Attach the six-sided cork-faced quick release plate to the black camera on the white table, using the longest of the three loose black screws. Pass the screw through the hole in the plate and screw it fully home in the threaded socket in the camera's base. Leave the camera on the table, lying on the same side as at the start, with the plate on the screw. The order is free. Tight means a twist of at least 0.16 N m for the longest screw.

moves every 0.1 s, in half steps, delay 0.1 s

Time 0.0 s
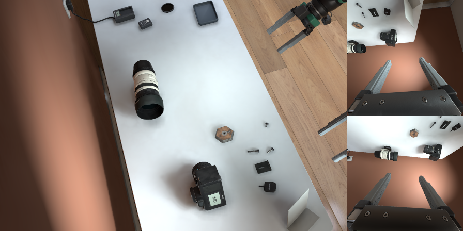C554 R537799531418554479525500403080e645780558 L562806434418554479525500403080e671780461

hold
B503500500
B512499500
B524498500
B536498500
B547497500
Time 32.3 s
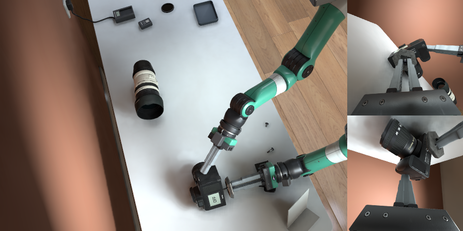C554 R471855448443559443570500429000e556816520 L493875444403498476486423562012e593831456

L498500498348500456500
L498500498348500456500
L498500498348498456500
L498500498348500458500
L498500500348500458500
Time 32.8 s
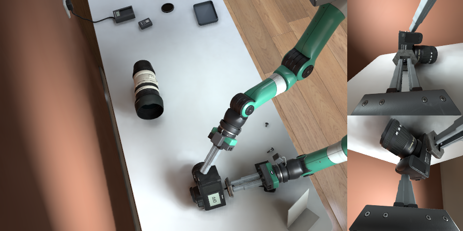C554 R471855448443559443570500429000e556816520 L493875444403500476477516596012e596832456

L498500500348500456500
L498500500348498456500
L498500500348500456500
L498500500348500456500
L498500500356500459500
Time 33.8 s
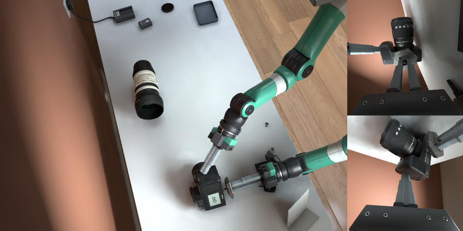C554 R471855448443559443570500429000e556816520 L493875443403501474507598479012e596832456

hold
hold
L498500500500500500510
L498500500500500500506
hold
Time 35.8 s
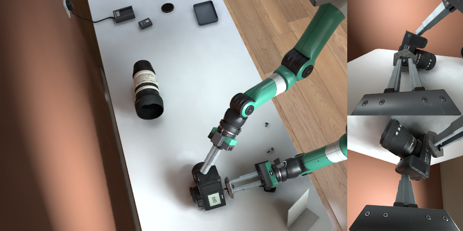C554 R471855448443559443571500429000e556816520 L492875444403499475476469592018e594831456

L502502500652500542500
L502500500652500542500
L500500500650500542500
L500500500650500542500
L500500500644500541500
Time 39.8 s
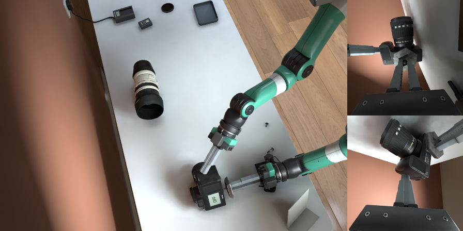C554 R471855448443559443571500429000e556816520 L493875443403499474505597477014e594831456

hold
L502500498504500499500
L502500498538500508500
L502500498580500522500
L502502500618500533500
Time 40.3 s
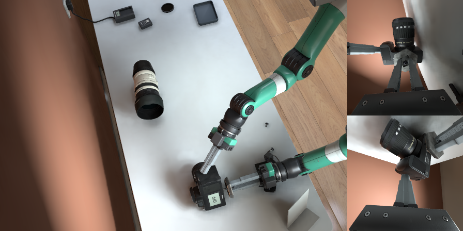C554 R471855448443559443571500429000e556816520 L492875444403500475503599486018e594831456

L502502500637500538500
L502500500646500541500
L502500500650500542500
L502500500650500542500
L500500500650500542500
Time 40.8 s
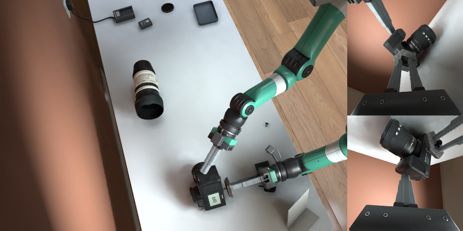C554 R471855448443559443571500429000e556816520 L492875444403500475481569570018e594831456

L500500500650500542500
L500500500650500542500
L502500500650500542500
L502500500650500542500
L502502500650500542500
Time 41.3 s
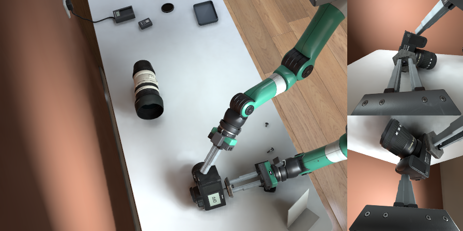C554 R471855448443559443571500429000e556816520 L492875444403500474475473593018e594831456

L502500500650500544500
L500500500650500544500
L500500500652502542500
L500500500652502542500
L502500498648500540500
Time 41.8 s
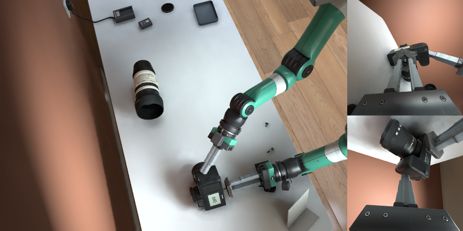C554 R471855448443559443571500429000e556816520 L492875444403500475494403525018e594831456

L502502498614500531500
L502502500572500520482
hold
hold
hold
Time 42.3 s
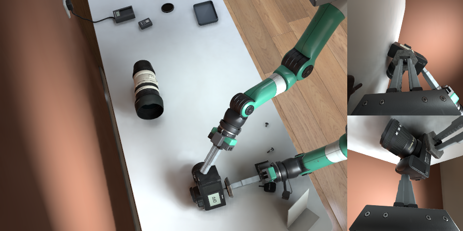C554 R471855448443559443571500429000e556816520 L492875444403500475509407465012e594831456

L500500500498500500500
L500500500464500489500
L500500500420500478500
L500500500382500467500
L500500500363500462500
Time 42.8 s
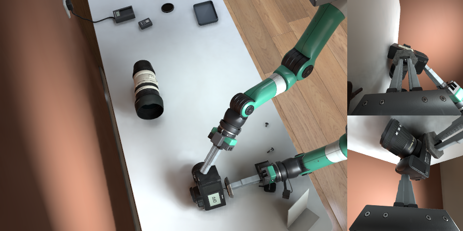C554 R471855448443559443571500429000e556816520 L492875444403500475504401486012e594831456

L500500500354500459500
L500500500352500458500
L500500500350500458500
L500500500350500458500
L500500500348500458500
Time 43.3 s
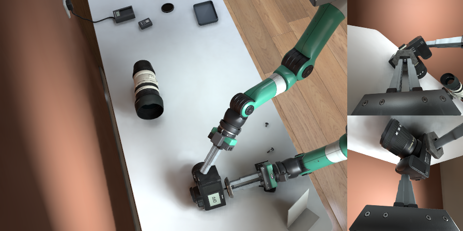C554 R471855448443559443571500429000e556816520 L492875444403500475481435573012e594831456

L500500500348500458500
L500500500348500458500
L500500500350500458500
L500500500350500458500
L500500500350500458500
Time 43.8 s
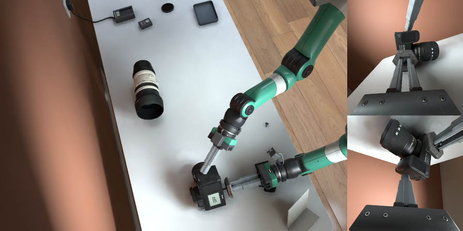C554 R471855448443559443571500429000e556816520 L492875443403500475476533591012e594831456

L500500500348500458500
L500500500348500458500
L500500502348500458500
L500500502352500460500
L500500502386500469500
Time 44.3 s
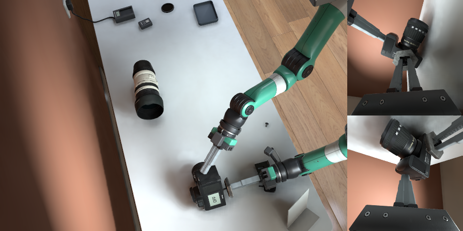C554 R471855448443559443571500429000e556816520 L492875443403500475495598518012e594831456

L500500502430500480500
hold
L500500502487500496500
hold
hold
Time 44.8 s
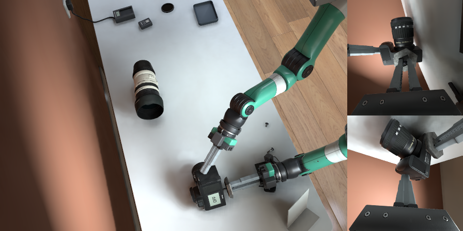C554 R471855448443559443571500429000e556816520 L492875443403499475505597478012e594831456

hold
L500500502502500500510
L500500502502500500506
hold
hold
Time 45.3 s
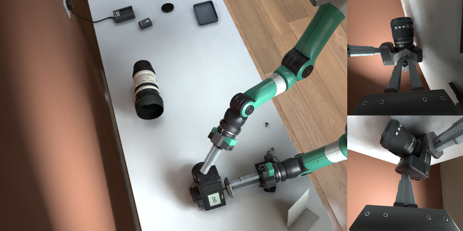C554 R471855448443559443571500429000e556816520 L492875444403500475506597477018e594831456

L502502498502500502500
L502502498536500511500
L502500498580500522500
L500500500618500533500
L502500500637500538500
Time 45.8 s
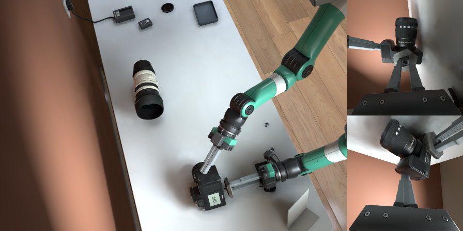C554 R471855448443559443571500429000e556816520 L492875444403500475499600500018e593831456

L500500500646502541500
L500500500648502542500
L502500500650500542500
L502500500650500542500
L502500500652500542500
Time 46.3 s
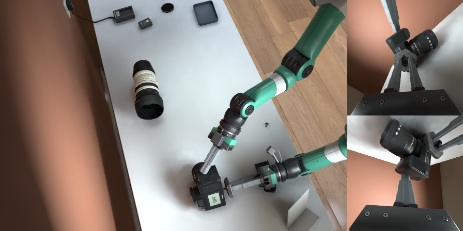C554 R471855448443559443571500429000e556816520 L492875444403500475478553582018e593831456

L502500500650500542500
L500500500650500542500
L500500500650500542500
L500500500650500542500
L502500500652500542500
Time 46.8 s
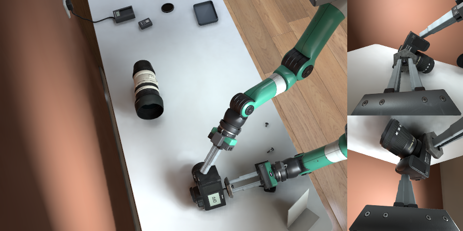C554 R471855448443559443571500429000e556816520 L492875444403500475478454586018e594831456

L502500500652500542500
L502502500650500542500
L502502498650500542500
L500500500648500542500
L500500498614500533500
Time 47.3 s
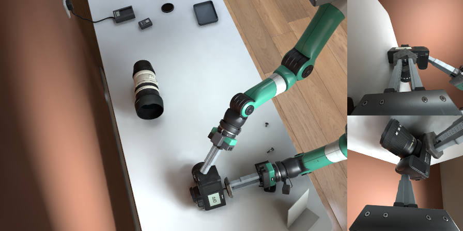C554 R471855448443559443571500429000e556816520 L492875444403500474499400505018e594831456

L500500500572500520482
hold
hold
hold
L502500500498500500500
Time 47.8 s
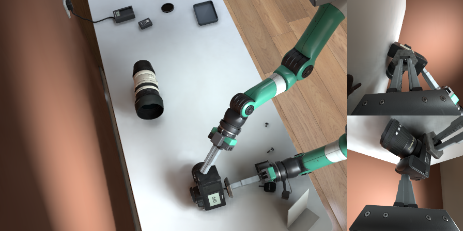C554 R471855448443559443571500429000e556816520 L492875444403500474509407464012e594831456

L502500500464500491500
L502500500420500478500
L502500500382500467500
L502500500363500462500
L502500500354500459500
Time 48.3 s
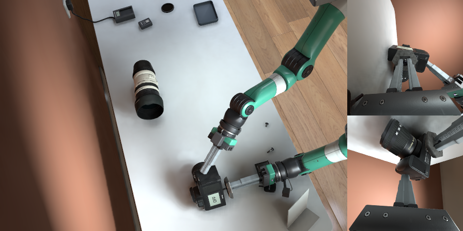C554 R471855448443559443571500429000e556816520 L492875444403500475499400504012e594831456

L502500500350500458500
L502500500350500458500
L502500500350500458500
L502500500350500458500
L500500500348500458500
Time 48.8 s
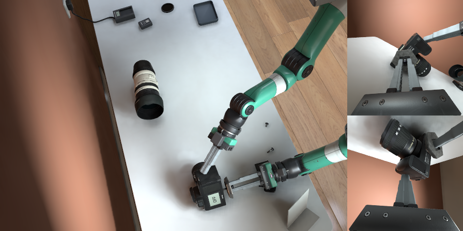C554 R471855448443559443571500429000e556816520 L492875444403500475478452585012e594831456

L500498500348500458500
L500498500348500458500
L500498500350500458500
L500498500350500458500
L500498500350500458500
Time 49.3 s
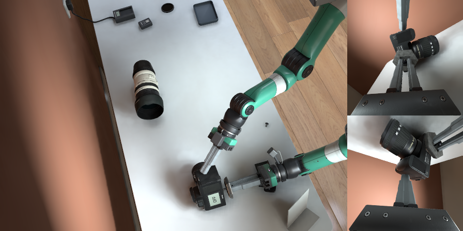C554 R471855448443559443571500429000e556816520 L492875443403500475478552583012e594831456

L500500502348500458500
L500500502348500458500
L500500502352500460500
L500500502386500469500
L500500502428500480500
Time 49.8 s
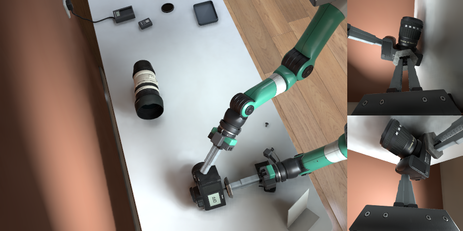C554 R471855448443559443571500429000e556816520 L492875443403500474500600500012e593831456

hold
hold
hold
hold
hold
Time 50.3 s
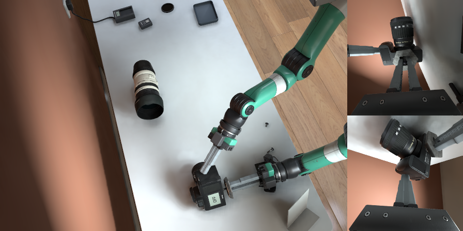C554 R471855448443559443571500429000e556816520 L492875443403499474505597477012e593831456

L500500502502502500510
L500500502502502500506
hold
hold
L502502500508500501500
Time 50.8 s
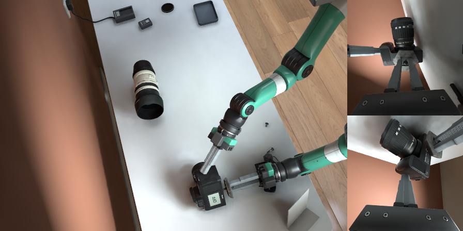C554 R471855448443559443571500429000e556816520 L492875444403499475505597478018e593831456

L502502500544500512500
L502502500589500525500
L502502500622500534500
L500500500639500540500
L500500500646500541500
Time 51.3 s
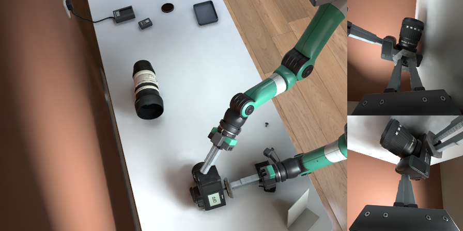C554 R471855448443559443571500429000e556816520 L492875444403500475494597522018e593831456

L502500500650500542500
L502500498650500542500
L502500498650500542500
L502500498650500542500
L502500500650500542500
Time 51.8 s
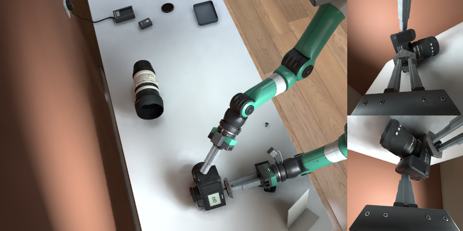C554 R471855448443559443571500429000e556816520 L492875444403500474476531592018e593831456

L502500500652500542500
L500500500652502542500
L500500500650502542500
L500502500650500542500
L502500500650500542500
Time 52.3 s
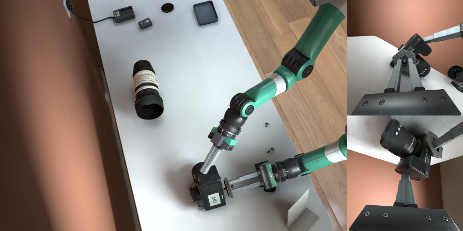C554 R471855448443559443571500429000e556816520 L492875444403500475482433572018e594831456

L502500500652500542500
L502500500652500542500
L500500500643500539500
L500500500606500531500
L500500500563500517482
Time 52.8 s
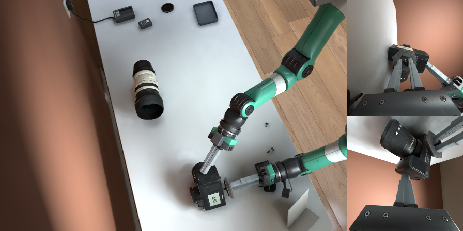C554 R471855448443559443571500429000e556816520 L492875444403500475505402482018e594831456

L502500500528500508500
hold
L502502498
hold
hold
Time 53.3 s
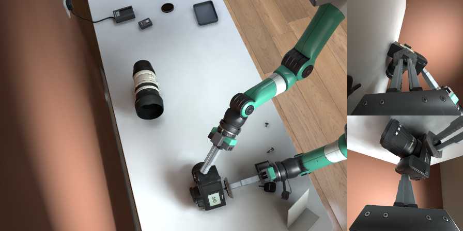C554 R471855448443559443571500429000e556816520 L492875444403499475510407464012e593831456

L502500498493500497500
L502500498455500487500
L502500498411500475500
L500502498378498466500
L500500498359498461500
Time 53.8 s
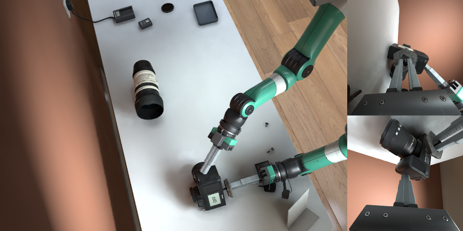C554 R471855448443559443571500429000e556816520 L492875444403500475503401489012e594831456

L500500498352498460500
L500500498350500458500
L500500498350500458500
L500500498350500458500
L500498500350500458500
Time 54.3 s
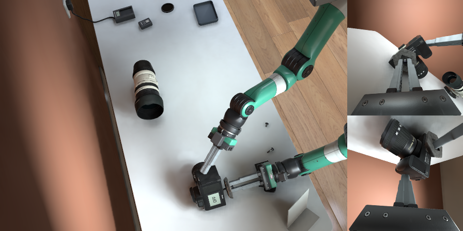C554 R471855448443559443571500429000e556816520 L492875444403500475480438576012e593831456

L500498500348500458500
L500498500348500458500
L500498500348500458500
L500498500348500458500
L500498500350500460500
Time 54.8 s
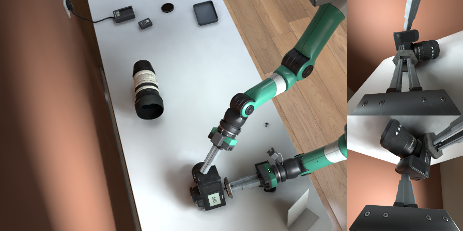C554 R471855448443559443571500429000e556816520 L492875443403500475477537590012e593831456

L500498502350500460500
L500498502350500458500
L500498502348500458500
L500500502356500459500
L500500502393500472500
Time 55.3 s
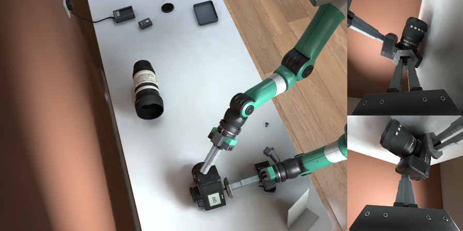C554 R471855448443559443571500429000e556816520 L492875443403500474496599515012e593831456

L500500502437500483500
hold
hold
hold
hold
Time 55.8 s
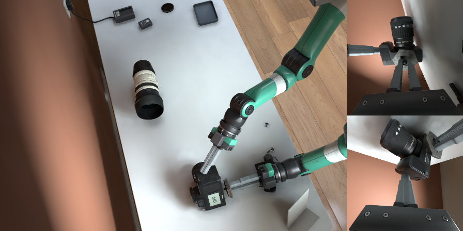C554 R471855448443559443571500429000e556816520 L492875443403499474505597478012e593831456

hold
L500500502500500500510
L500500502500500500506
hold
hold
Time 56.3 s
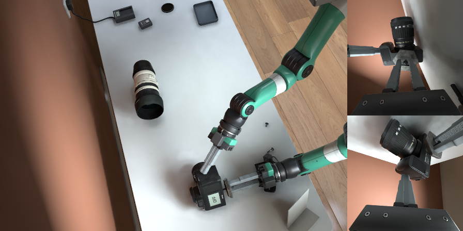C554 R471855448443559443571500429000e556816520 L492874443403499474505597477019e593831456

L502502500512500502500
L502502500550502513500
L502502500593502524500
L502502500624500534500
L500500500641500539500
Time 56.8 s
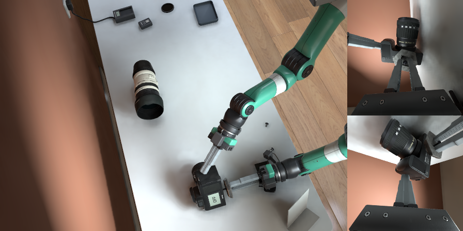C554 R471855448443559443571500429000e556816520 L492875443403500475498600506018e593831456

L500500500648500540500
L500500500650500542500
L502500500650500542500
L502500500650500542500
L500500500650500542500
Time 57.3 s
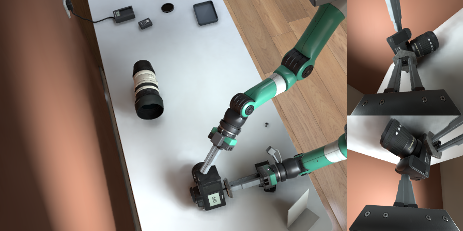C554 R471855448443559443571500429000e556816520 L492875444403500475478548585018e593831456

L500500500650500542500
L500500500650500542500
L502500500650500542500
L502500500650500542500
L502500498652500542500
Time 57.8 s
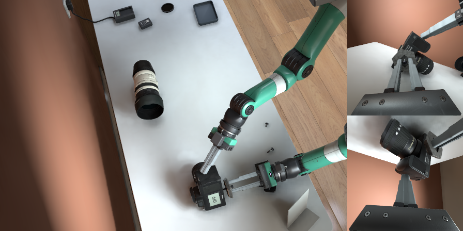C554 R471855448443559443571500429000e556816520 L492875444403500475478448583018e593831456

L502500498652500542500
L502500498652500542500
L500500500650500542500
L500502500639500540500
L500502500601500529500
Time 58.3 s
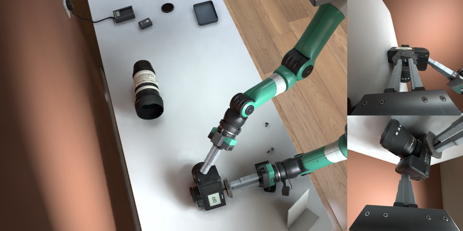C554 R471855448443559443571500429000e556816520 L492875443403500475501400499018e594831456

L500500500559500517482
L502500500
hold
hold
L502500500490500498500
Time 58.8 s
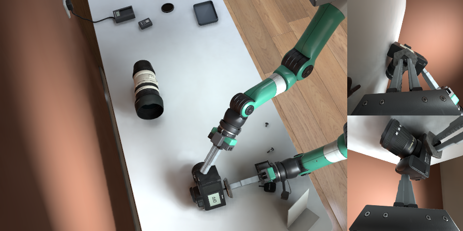C554 R471855448443559443571500429000e556816520 L492875443403499475510407464012e593831456

L502500500451500485500
L502500500407500474500
L502500500375500464500
L502500500359500461500
L502500500354500459500
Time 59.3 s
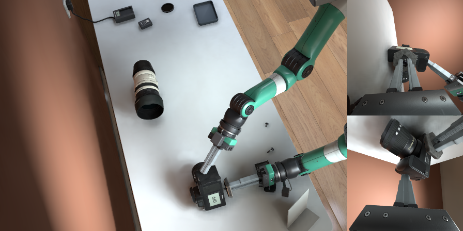C554 R471855448443559443571500429000e556816520 L492875443403500475498401510012e593831456

L502500500350500460500
L502500500350500458500
L502500500348500458500
L502500500348498458500
L502500500348500458500
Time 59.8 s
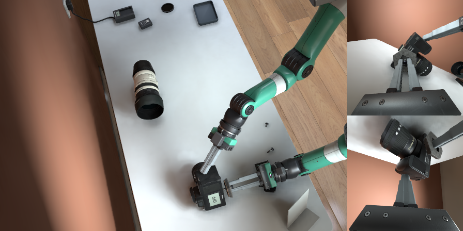C554 R471855448443559443571500429000e556816520 L492875443403500475477458588012e593831456

L500500500350500458500
L500498500350500458500
L500498500350500458500
L500498502348500458500
L500500502348500458500
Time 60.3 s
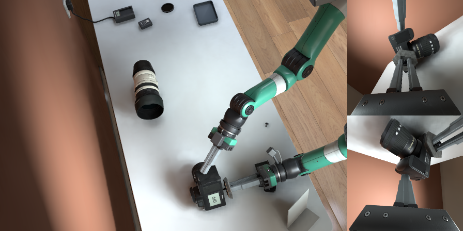C554 R471855448443559443571500429000e556816520 L492875443403500475479557580012e593831456

L500500502348500458500
L500500502350500458500
L500500502361500460500
L500500502399500471500
hold
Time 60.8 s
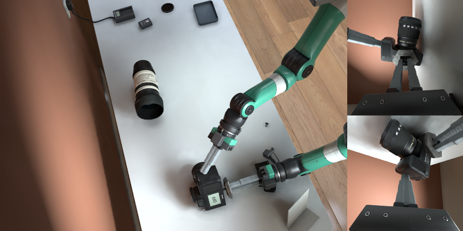C554 R471855448443559443571500429000e556816520 L491875443403500474501600495012e592831456

hold
hold
hold
hold
L500500502500502500500
